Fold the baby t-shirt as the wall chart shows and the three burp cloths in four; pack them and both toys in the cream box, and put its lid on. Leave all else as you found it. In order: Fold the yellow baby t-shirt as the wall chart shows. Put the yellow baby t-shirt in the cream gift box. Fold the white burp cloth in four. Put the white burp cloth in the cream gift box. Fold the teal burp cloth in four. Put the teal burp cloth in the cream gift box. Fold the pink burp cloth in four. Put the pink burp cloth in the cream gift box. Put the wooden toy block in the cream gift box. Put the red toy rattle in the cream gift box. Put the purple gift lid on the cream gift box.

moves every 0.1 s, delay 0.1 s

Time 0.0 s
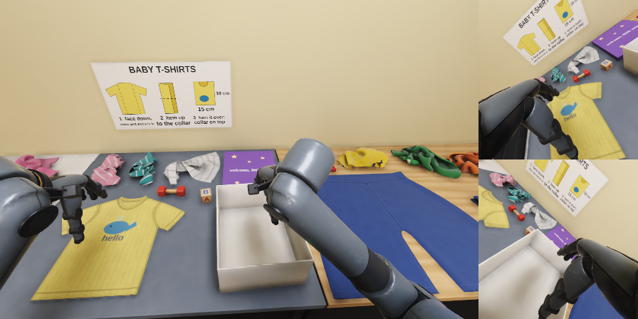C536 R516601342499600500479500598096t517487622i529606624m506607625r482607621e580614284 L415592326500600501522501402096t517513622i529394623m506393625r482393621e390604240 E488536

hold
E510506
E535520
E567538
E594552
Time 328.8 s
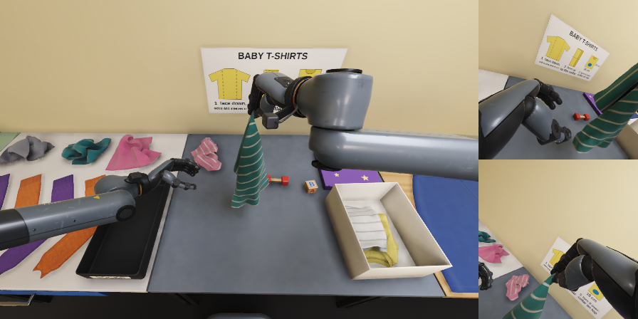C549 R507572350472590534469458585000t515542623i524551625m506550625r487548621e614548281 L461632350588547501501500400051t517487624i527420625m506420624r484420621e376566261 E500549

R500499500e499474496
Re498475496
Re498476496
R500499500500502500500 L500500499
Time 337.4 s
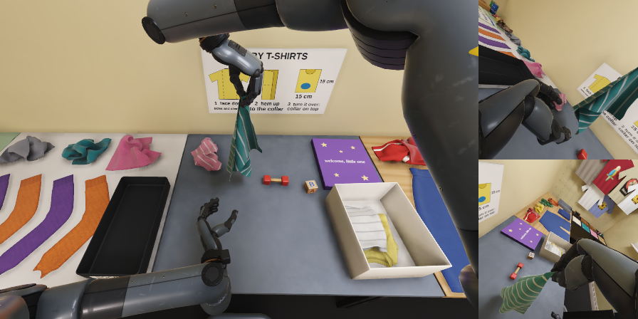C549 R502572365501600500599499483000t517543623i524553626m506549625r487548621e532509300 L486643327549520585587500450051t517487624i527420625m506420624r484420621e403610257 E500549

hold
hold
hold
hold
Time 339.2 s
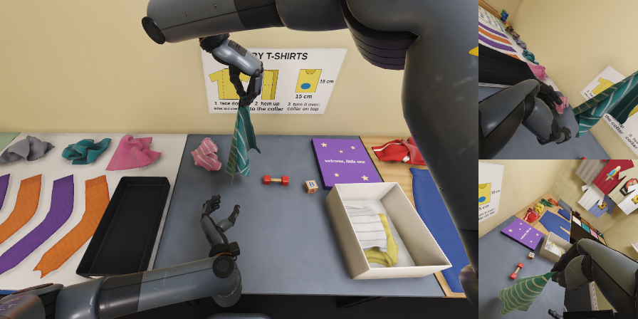C549 R502572365501600500599499483000t517543623i524553626m506549625r487548621e533509300 L488643332538520590592500461048t517485624i526421624m506420624r485421621e411615258 E500549

L508500516501488500500t500495499i500503500
L507499516501488500500t500501500i500500501r500501500e529508509
L508499516500489500500r500501500
L508499517500489500500t500501500i500500501r500501500e531508503
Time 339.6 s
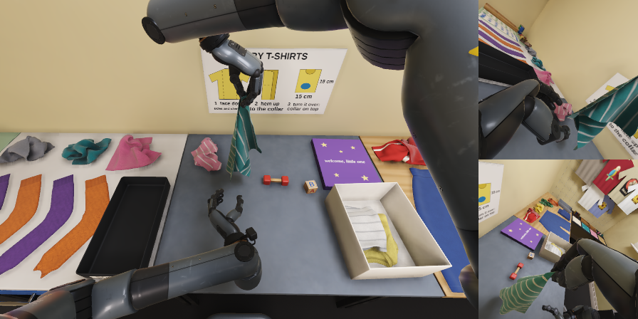C549 R502572365501600500599499483000t517543623i524553626m506549625r487548621e532509300 L491643338524519595597500476044t517483623i526422625m506422624r485421621e420618260 E500549

L507500515501489500500i500501499m500501500e531509498
L505500512501491500500i500501499e527507497
L504500508500493500500e521504496
L503500505500495500500e515503496
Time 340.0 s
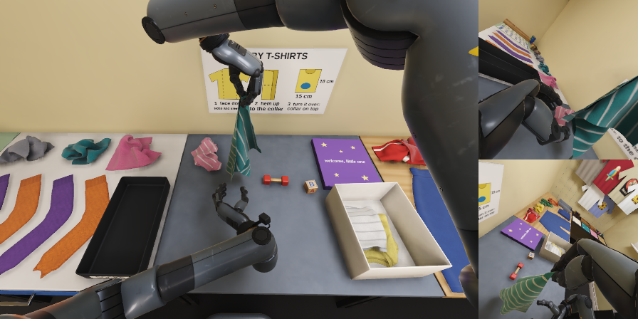C549 R502572365501600500599499483000t517543623i524553626m506549625r487548621e532509300 L493643344510518598600500490044t517483623i526423624m506423624r485422621e433621261 E500549

L502500503e508502498
hold
L500499500
hold
hold
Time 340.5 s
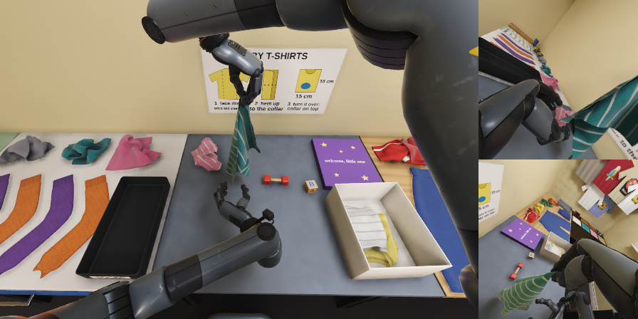C549 R502572365501600500599499483000t517543623i524553626m506549625r487548621e533509300 L493642345506518598600500493044t517483623i526423624m506423624r485422621e438622260 E500549

L500501505t500499500i500501500m500502500r500502500
L500501509t500495500i500502500m500501500r500504500
L501501511t500499500m500502500r500502500
L500502511t500496500i500502500r500503500
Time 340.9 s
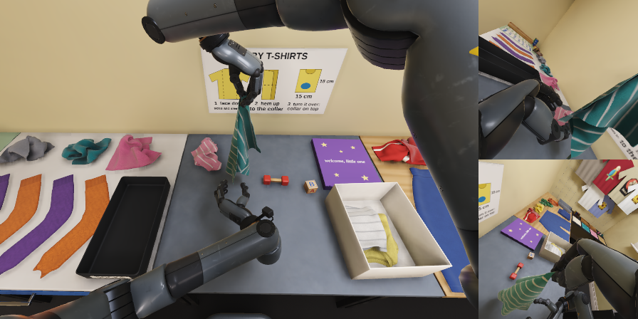C549 R502572365501600500599499483000t517543623i524553626m506549625r487548621e532509300 L493643348507518598600500493040t517481623i526424624m506424624r485425621e438622261 E500549

L500502511t501486498i499508499m500505499
L500502511t500497500i500503500m500504500r500503500
L501501511t500496500i500503500m500502500
L500501510t501490498i500506499m500504499
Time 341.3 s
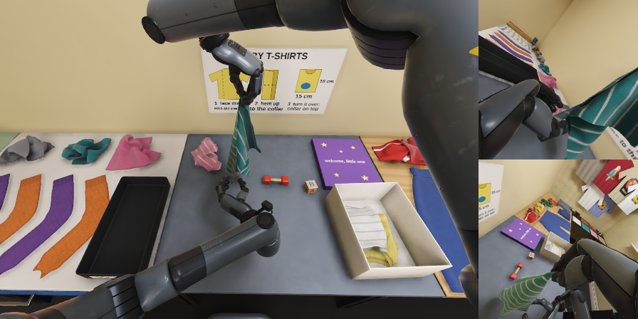C549 R502572365501600500599499483000t517543623i524553626m506549625r487548621e532509300 L493644353506518598600500493029t517474623i526429624m506428624r485428621e440621263 E500549

L500501506t500501500i500499500m500500501r500501500
Lt499506501i500498501m500500501
Lt499509502
L500499500t500501501i500501501m500503500r500503500
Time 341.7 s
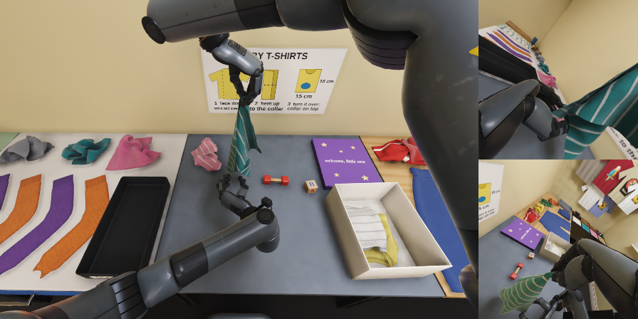C549 R502572365501600500599499483000t517543623i524553626m506549625r487548621e532509300 L493644355506518598600500493029t517475623i526429624m506429625r485429621e441621264 E500549

Lt500496500i500505500m500505500r500505500
Lt500495500i499506500m500505500r500505500
Lt500496500i499506500m500505500r500505500
Lt500497500i499506500m500505500r500505500
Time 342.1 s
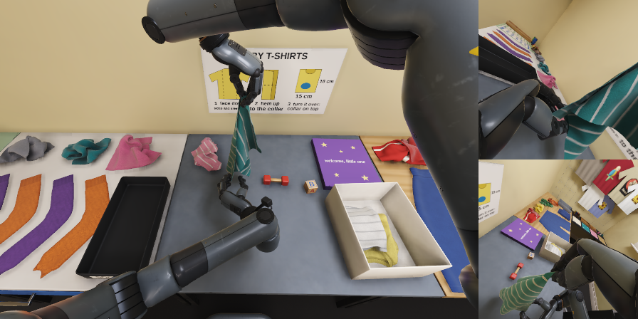C549 R502572365501600500599499483000t517543623i524553626m506549625r487548621e532509300 L493644355507518598600500493020t517472623i525435625m506435625r486434621e441621264 E500549

Lt500496500i499506500m500506500r500505500
Lt500496500i499506500m500506500r500505500
Lt500496500i499506500m500506500r500505500
Lt500496500i499506500m500506500r500505500
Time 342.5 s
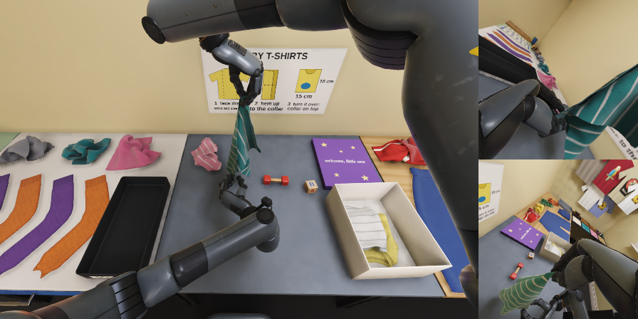C549 R502572365501600500599499483000t517543623i524553626m506549625r487548621e532509300 L493644355507518598600500493010t517468623i524442625m506441625r486440621e441621264 E500549

Lt500496500i499506499m500506499r500505500
Lt500496500m500505499r500505500
Lt500496500i499506499m500505500r500505500
Lt500495500m500504500r500505500
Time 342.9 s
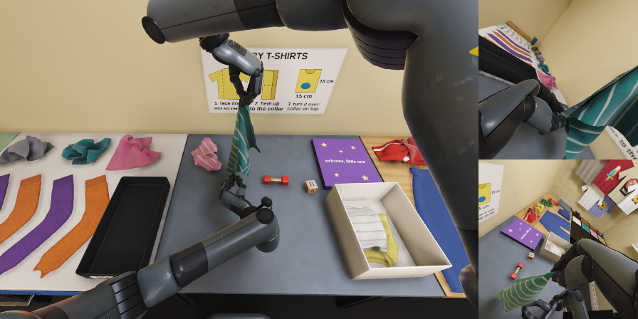C549 R502572365501600500599499483000t517543623i524553626m506549625r487548621e532509300 L493644355507518598600500493000t517464624i524448625m506448624r487446621e441621264 E500549

Lt500494500m500504500r500505500
Lt500495499i500502499m500501499
Lt501484494i499509496m500506497
Lt503472488i499517493m500510495r500501500
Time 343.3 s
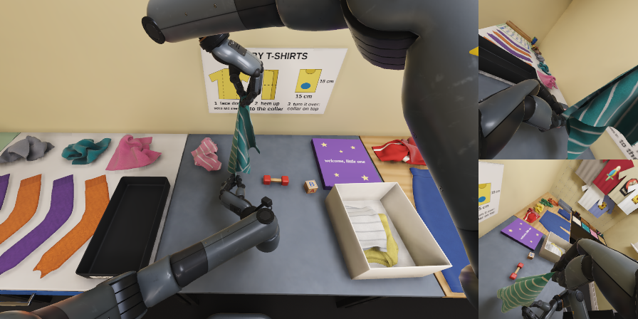C549 R502572365501600500599499483000t517543623i524553626m506549625r487548621e532509300 L493644355507518598600500493000t517464625i524450625m506450625r487452621e441621264 E500549

Lt505463482i498521490m500512494
hold
hold
hold
hold
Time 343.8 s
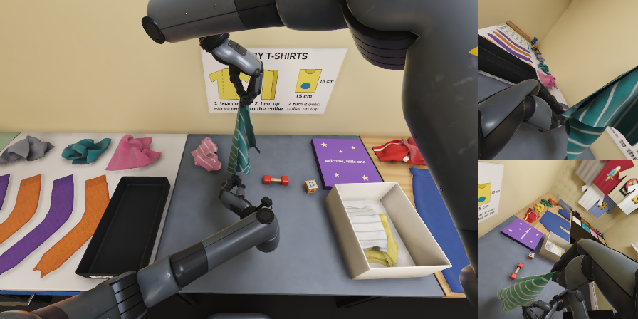C549 R502572365501600500599499483000t517543623i524553626m506549625r487548621e532509300 L493644355507518598600500493000t516461624i524452624m506452625r487452621e441621264 E500549

hold
hold
hold
hold
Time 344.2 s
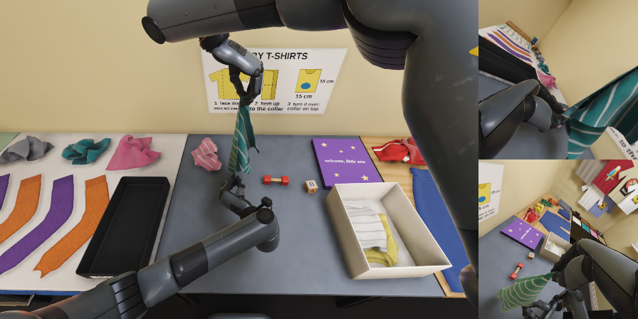C549 R502572365501600500599499483000t517543623i524553626m506549625r487548621e532509300 L493644355507518598600500493000t516461624i524452624m506452625r487452621e441621264 E500549

hold
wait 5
R500500499500498500500 L499500498500502500500
R500500498501496500500 L497500497500504500500
R500501497501493500500 L494499496499506500500
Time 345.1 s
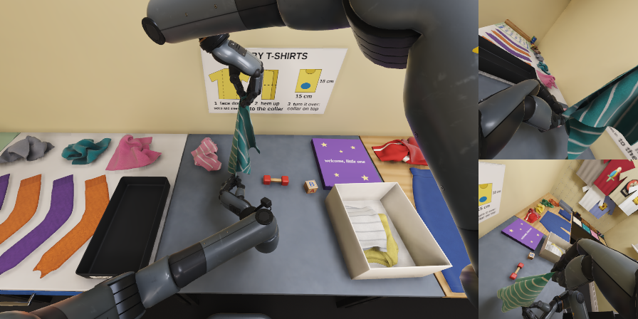C549 R502572365501600500599499485000t517543623i524553626m506549625r487548621e533509300 L493644355508518598600500491000t516461624i524451624m506452625r487452621e440621263 E500549

R501502496501491499500e504489494 L492498495499509500500e474497497
R501502496501489499500 L490499495499511501500
R501502495501487499500 L489499495499512501500
R502503495501486499500 L490498494499513500500
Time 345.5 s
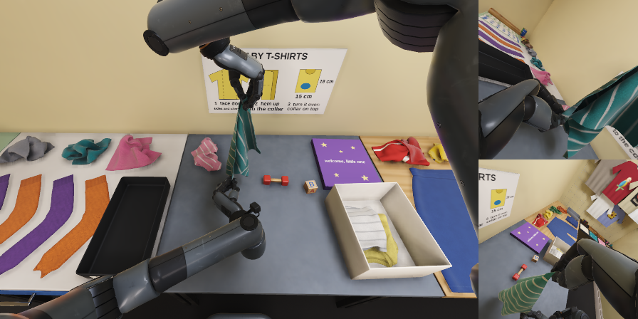C549 R502573363502600502600498499000t517543623i524553626m506550625r487548621e535505298 L490644353522520596598501478000t516461624i524451624m506452625r487452621e430620262 E500549

R502504495501486499500 L490498494499513500500
R502504495502487499500 L490498495499512501500
R502503495502486499500 L490498495499513501500
R502503495501486498500 L490498496499513500500
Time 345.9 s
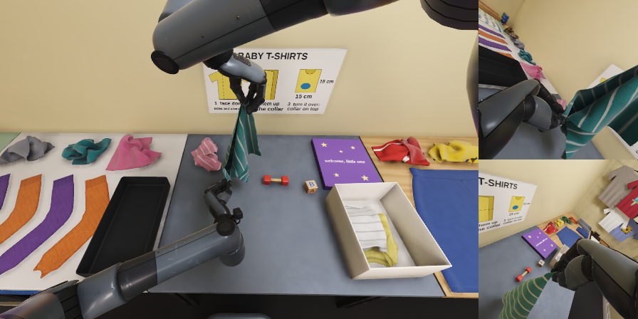C549 R503575361503600505598496520000t516544623i524552626m506550625r487548621e540500295 L486643350539522590592501460000t516460624i524451624m506451625r487452621e416617259 E500549

R502504495501486498500 L489498496499513500500
R502504495501486499500e509490492 L490497497498513501500
R503504495501487499500 L490497498498513501500
R503504495502487499500 L490497499499512501500e474477503
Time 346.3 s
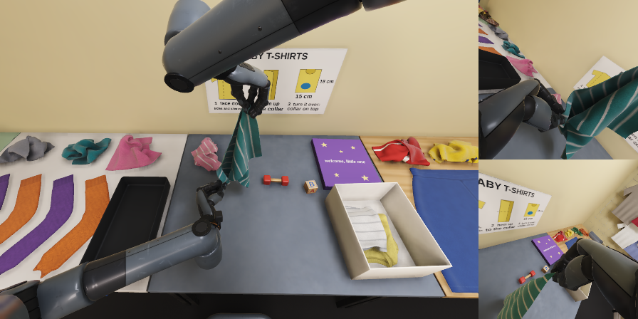C549 R504577359504600507591494540000t516544623i524552625m506550625r487548621e544496292 L483642349555524580582500443000t516460624i524451624m506451625r487452621e403610257 E500549

R503504495502486499500 L490498499499512500500
R503504495501487499500 L490498500499513501500
R503504495501488499500 L490497501499514501500
R503504495501488500500 L490497501499514501500
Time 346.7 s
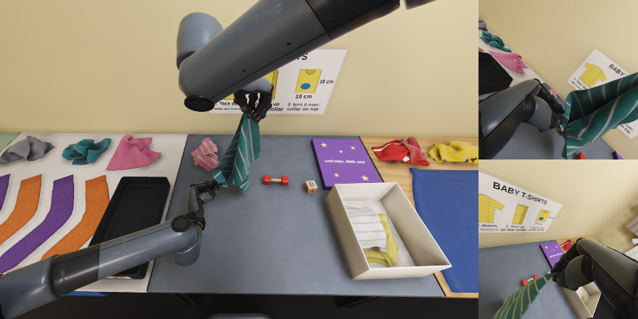C549 R505579357504599509582492557000t515544623i524551625m506551626r487548621e549492290 L479641348569526568570500429000t515459623i524451624m506451625r487452621e392600258 E500549

R503505495501488500500 L490497501499514502500
R504504495502489500500 L490497502500514502500
R504504496502490500500 L490497503500514502500
R504504496501489500500 L490497503500514502500
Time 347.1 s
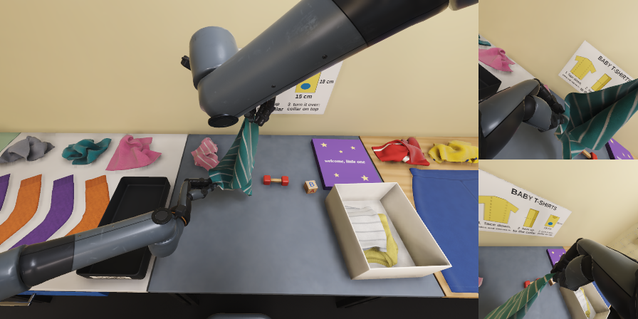C549 R507581355502599512571490570000t515544623i524551625m506551626r487548621e554491288 L475640348581528552554501416000t515459623i524451624m506451625r487452621e385590259 E500549

R504504495501489499500e510496494 L490496503500514501500
R504505495502489499500e509496493 L491496502499514501500
R504505495502489500500 L491495502499514502500
R504505495501489500500 L490495503500514502500
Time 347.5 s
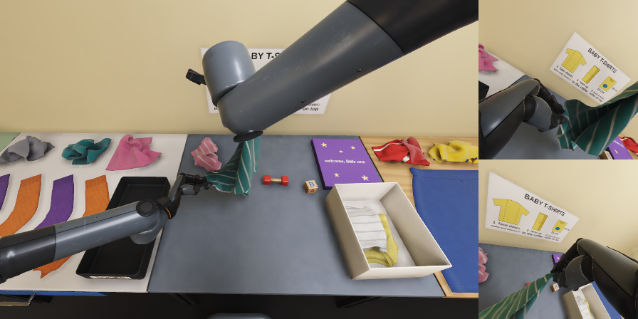C549 R508582353501599515558488581000t514544622i524551625m506551626r487548621e559489286 L471638349589530534535501406000t515459623i524451624m506451625r487452621e380582259 E500549

R504505496501489500500 L491495503500514502500
R505505496501489500500 L493495503500514502500
R504505495502489500500e519504500 L493494504500514501500
R505506494502489500500e525510504 L491495503500513502500
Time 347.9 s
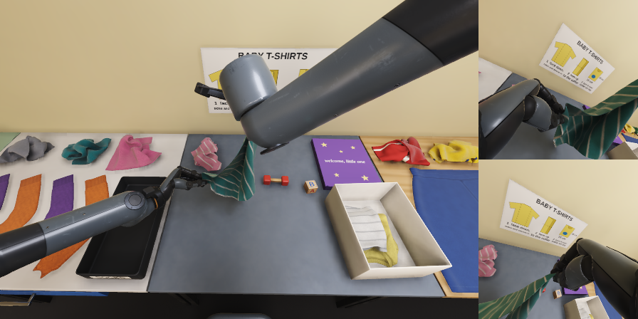C549 R510585352498599516544486589000t514544622i524550625m506552626r487548621e565489284 L468635349593533514514502401000t515459623i524451624m506451625r487452621e379581255 E500549

R505506494501489500500e528514505 L487497502499512503500e518536478
R505507495501489500500e527515504 L490494503500514502500
R505508495501489500500e524513502 L492494503500514501500
R504507495501489500500e524514501 L493493503500514501500
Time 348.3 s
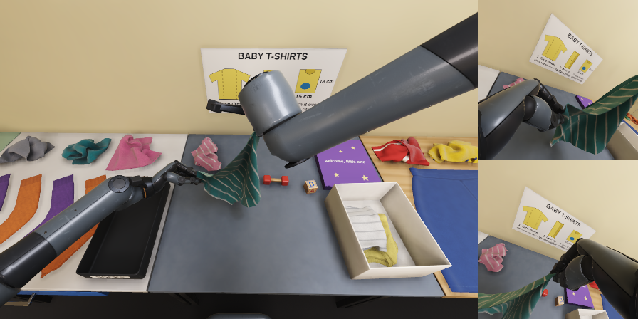C549 R512587349496598518529484594000t514544622i524550625m506552626r487548621e576494286 L463634350593536495495501400000t515459623i524451624m506451625r487452621e386596246 E500549

R504507494502489499500e525517501 L492493502500514502500
R504507493501490499500e522515500 L493492500502509506500
R504508494500490499500e520514500 L494490498504503511500
R504508493500490499500e520516500 L494490496505501513500
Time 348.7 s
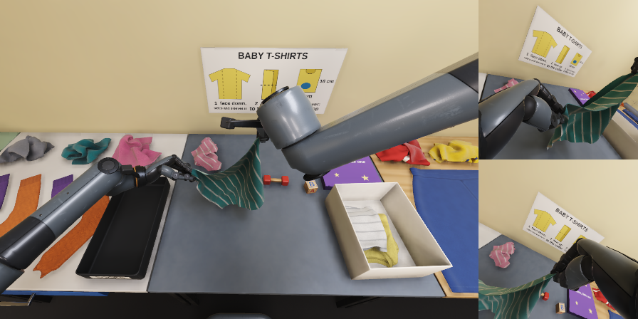C549 R513591346494598518511483598000t514544622i524550625m506553627r487548621e588501286 L460630350588545482480502402000t515459623i524451624m506451625r487452621e385594250 E500549

R504509492500490499500e518515499 L493489495505500513500
R504510492499490499500e518515498 L493489493505500513500
R504511492499490498500e518517498 L494488492506500513500
R504510493500490498500e516515497 L494488490506500513500
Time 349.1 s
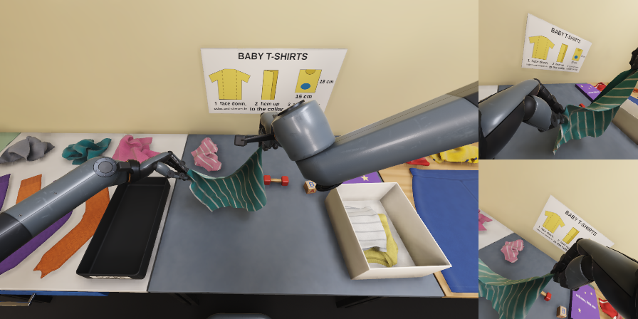C549 R515595343494598517498483599000t513544622i524549625m506553627r487548621e594507286 L457627348579560486479505402000t515459623i524451624m506451625r487452621e380585250 E500549

R504511492500490499500 L494486489505500513500
R503511491500490499500 L494485488505500512500
R503512491499490499500e505502495 L495486487505500512500
R504512491499490499500e500496494 L495485487506500513500
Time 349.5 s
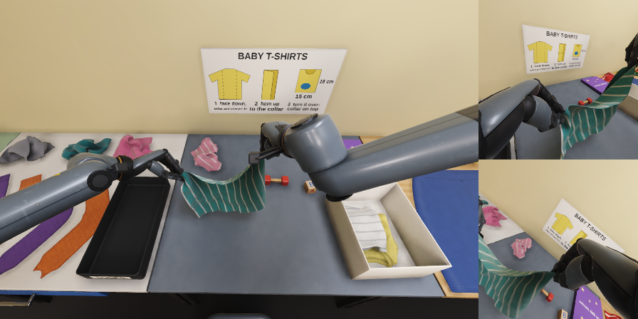C549 R516600339493599515481484597000t513544622i524549625m506553627r487548621e600512284 L453620342564577492478509403000t515459623i524451625m506452625r487452621e373568246 E500549

R504512491500490498500t508529485e500495495 L494485486506500513500
R503513490500490498500e503501497 L494485485505500513500
R503513490499491499500e506506498 L495484486505500512500
R504513491499492499500e507507498 L496485487505501511500
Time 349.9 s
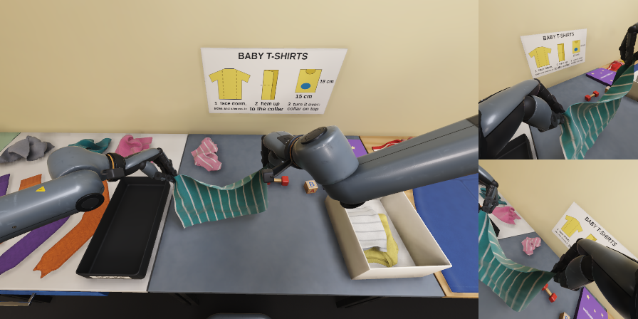C549 R518605336494599514469485594000t513544622i524549624m506553627r487548621e601511282 L451615337550587498477512403000t515459623i524451625m506452625r487452621e371559242 E500549

R503511493500492499500 L497488488504501510500
R502508495500494499500 L497491491503500508500
R502505496500496499500e506508498 L497493494502500505500
R501503498 L498497497501500502500
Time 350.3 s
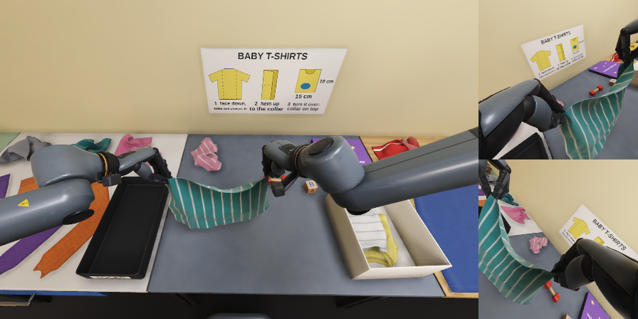C549 R519609333494599513460486590000t513545622i524549624m506554627r487548621e603514282 L449610333538593503475514404000t515459623i524451625m506452625r487452621e371551238 E500549

Le501497501
hold
hold
hold
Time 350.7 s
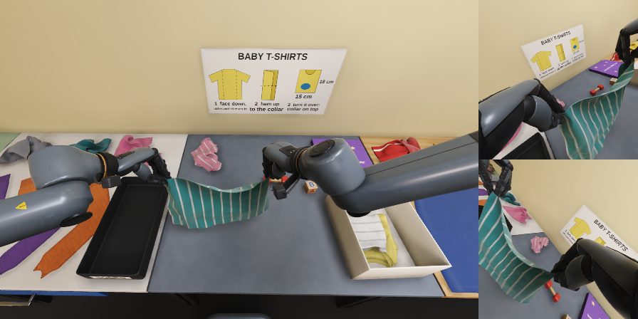C549 R519610332494599513459486590000t513545622i524549624m506554627r487548621e604515282 L449610332537593504474514404000t515459623i524451625m506452625r487452621e371549237 E500549

hold
hold
hold
hold
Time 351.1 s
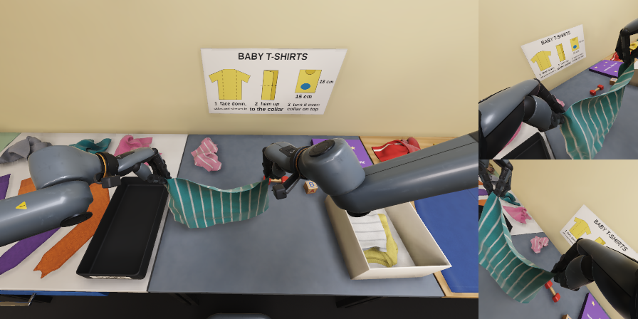C549 R519610333494599513459486590000t513545622i524549624m506554627r487548621e604515282 L449610332537593504474514404000t515459623i524451625m506452625r487452621e371549237 E500549

hold
hold
hold
hold
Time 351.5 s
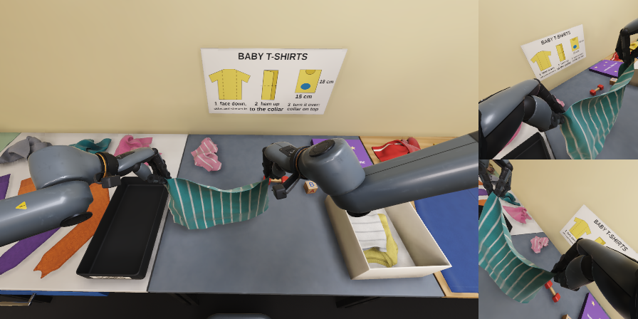C549 R519610333494599513459486590000t513545622i524549624m506554627r487548621e604515282 L449610332537593504474514404000t515459623i524451625m506452625r487452621e371549237 E500549

hold
hold
hold
hold
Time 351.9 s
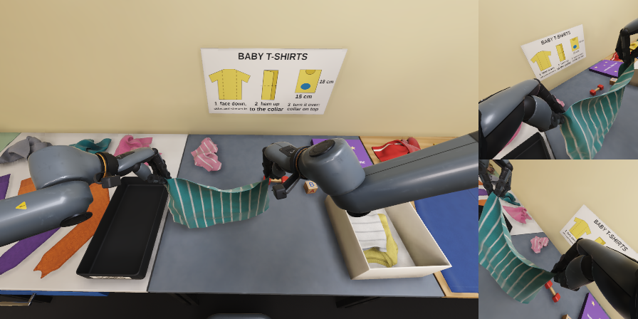C549 R519610333494599513459486590000t513545622i524549624m506554627r487548621e604515282 L449610332537593504474514404000t515459623i524451625m506452625r487452621e371549237 E500549

hold
R500502499 L498501499500499501500
R499504499500501500500e502508502 L495504499501499502500
R499507499500502500500e503511504 L493507499501499503500
R500510499500503500500e500512507 L491509499501498503500
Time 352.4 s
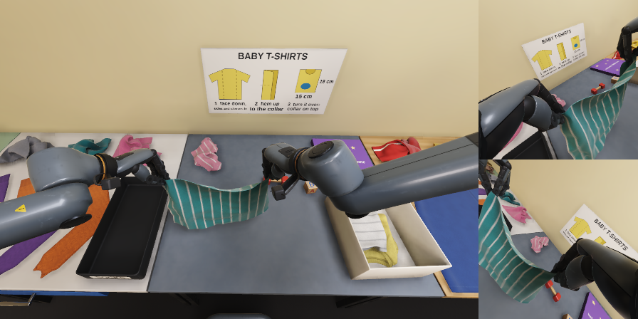C549 R519611332494599513460486590000t513545622i524549624m506554627r487548621e605516282 L447611332535594505475514404000t515459623i524451625m506452625r487452621e371550236 E500549

R500512499500503500500e501514508 L491511498501497503500
R500514498500503500500e502519508 L491514497501497504500
R500515497500503499500e503521508 L494515497501497504500
R500516497500503499500e503521508 L498516498500498503500
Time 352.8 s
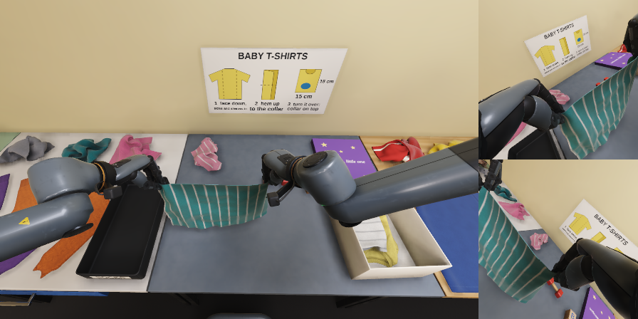C549 R519616332495599513464486592000t513545622i524549624m506553627r487548621e605523285 L444616331530595507478514403000t515459623i524451625m506452625r487452621e371555233 E500549

R500518497 L500517497500499502500
R500518497 L500517497
R500517498 L500517498
R500516500 L500515500
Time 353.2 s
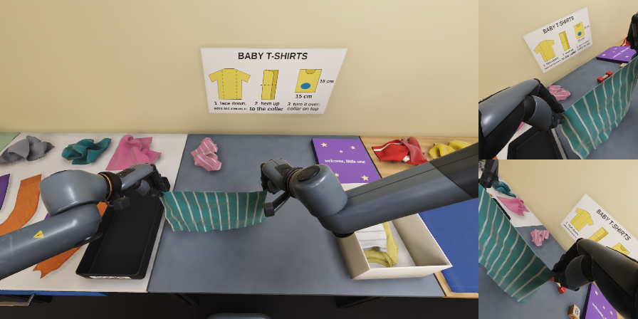C549 R519624330496599513466486593000t513545622i524549624m506553627r487548621e606530289 L443624330528596508480514403000t515459623i524451625m506452625r487452621e372562231 E500549

R500514505 L500513505
R500512511 L500512511
R500511516 L501511516
R500510518e492503508 L501511517
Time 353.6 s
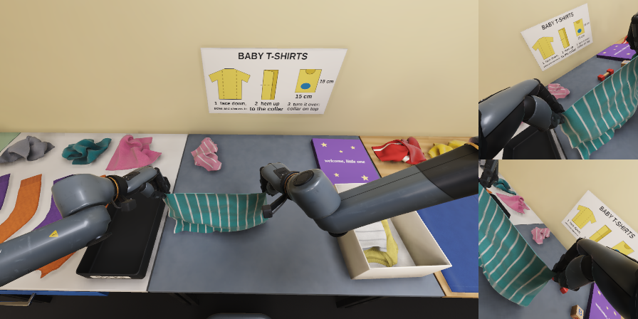C549 R519630334496599513466486593000t513545622i524549624m506553627r487548621e604535292 L443630334528596508480514403000t515459623i524451625m506452625r487452621e373569233 E500549

R501509517 L500510517
R500509516 L499509516
R500508515 L500508515
R500508516 L501508516
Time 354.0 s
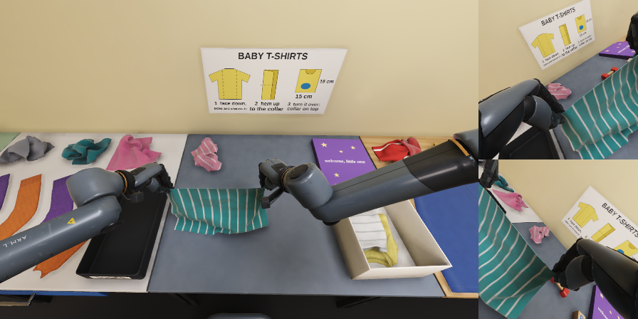C549 R519634341496599513466486593000t513545622i524549624m506553627r487548621e602537294 L443634341528596507480513403000t515459623i524451625m506452625r487452621e374575239 E500549

R501507516 L500508516
R501508516 L500508516
R500508516e494503506 L500507516
R500507516e493504506 L500508516
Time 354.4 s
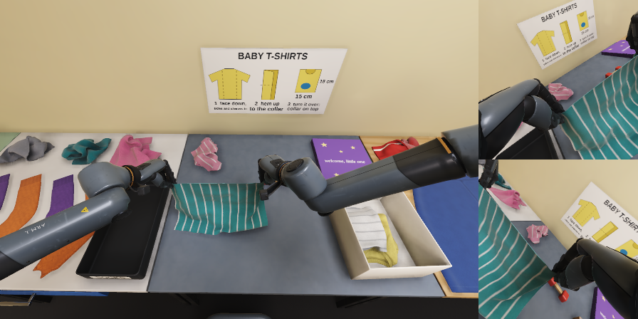C549 R519638348495599513466487593000t513545622i524549624m506553627r487548621e600539297 L443637348528596508480514403000t515459623i524451625m506452625r487452621e376580244 E500549

R500507516e493504506 L500508516
R500508516 L500508515
R500508516 L500508515
R500508515 L500509515
